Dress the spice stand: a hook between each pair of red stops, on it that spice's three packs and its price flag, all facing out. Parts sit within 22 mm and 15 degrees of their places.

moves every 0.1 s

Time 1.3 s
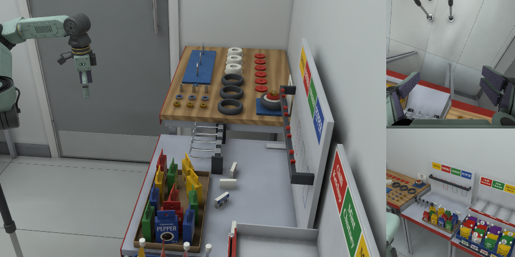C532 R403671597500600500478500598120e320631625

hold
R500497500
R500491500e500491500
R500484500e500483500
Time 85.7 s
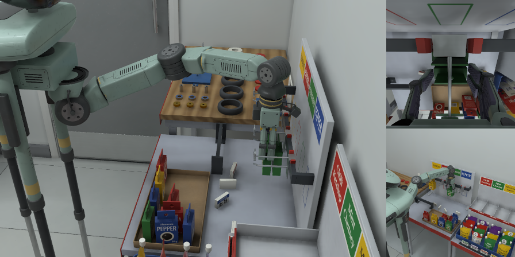C532 R554674505500600500487501401074e486630563

R488500501
R475500503
R462499505
R454499505
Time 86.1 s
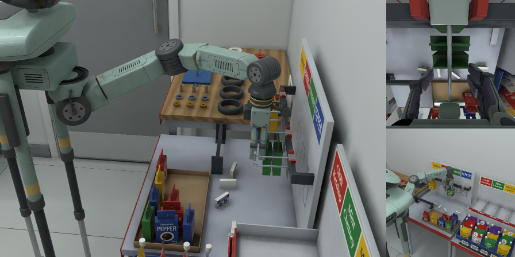C532 R545674507501600501487501401074e483628571

R448500501
R446502497500499499500
R445503491499499498500e491503524
R446503487499499497500e495507518
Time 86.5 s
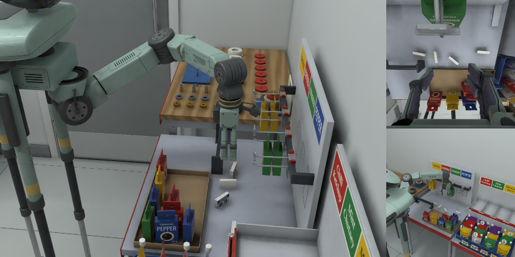C532 R524675506504600500487501401074e477625584

R445504484499498497500e496505512
R445504483499498497486e500507506
R446504483499499497500e502507502
R446504483499499497500
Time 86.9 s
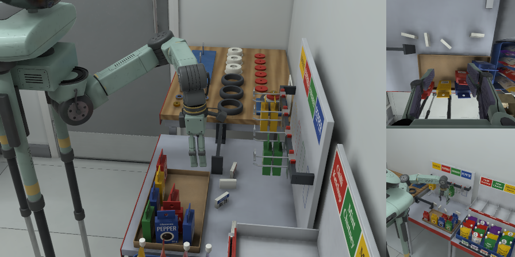C532 R501677500509600499490500401068e477627588

R444504483500499497500e500493493
R446504484500498497500e507503488
R446504483499499497500e509503483
R450505485499499498500e507497481
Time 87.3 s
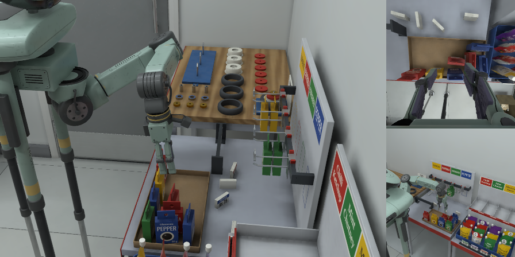C532 R479678493515599499491500400060e478627583

R462511488500499499500e505494483
R477516493500499499500e508507486
R490514496e510516492
R496508498e509517496
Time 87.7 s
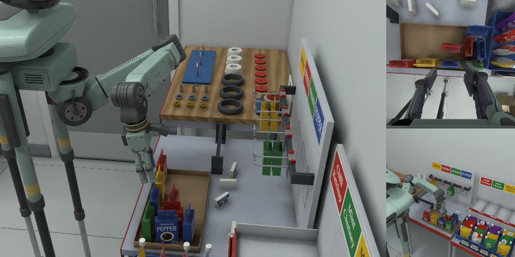C532 R468683490517598499493500400060e481628578

hold
hold
hold
R500509501
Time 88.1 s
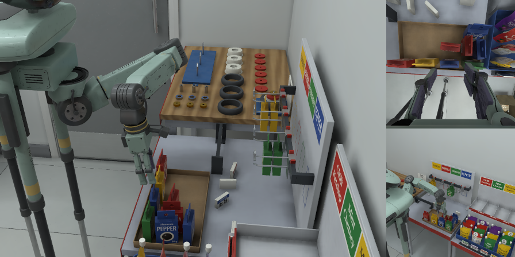C532 R467684490517599499493500400060e482630577

R500519502
R500528502
R500532501
R500529500
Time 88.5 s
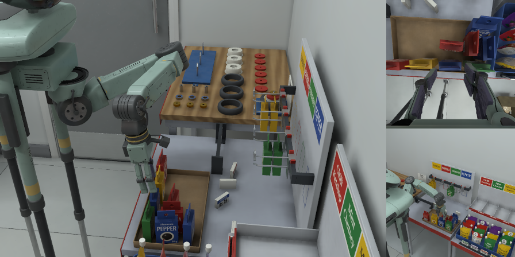C532 R467694490517599499493500400060e483634577

R500522500
R500512500
hold
R500500500
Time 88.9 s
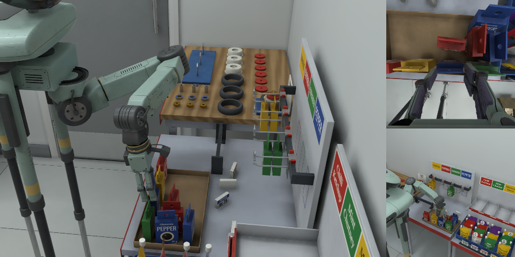C532 R468700490517599499493500400060e484636577

R500500501500500500486
hold
R500501500
hold
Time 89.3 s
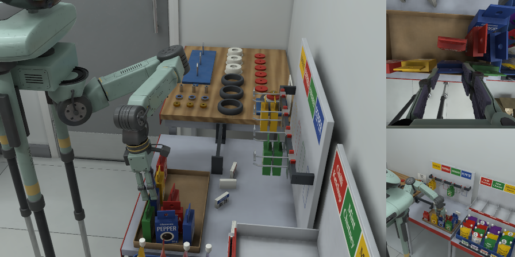C532 R468700490517599499493500400050e484636577

hold
hold
R500489500500500500496e500500501
R500475499e498493502
